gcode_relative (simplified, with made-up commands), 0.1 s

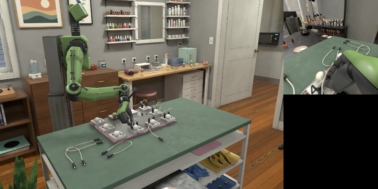R 384 -573 892, 44 -38 -81, -64 -77 2, 0, tips 17 38 124, 20 58 125, 6 45 63, -10 43 56. Base. Camera 305 -1720 1415, 12 95 -29, 99 -13 -2

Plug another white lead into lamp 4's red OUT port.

G91 G1 X0.2 Y0.2 Z-0.7 A-0.2 B-0.1 C0.4 S0.0
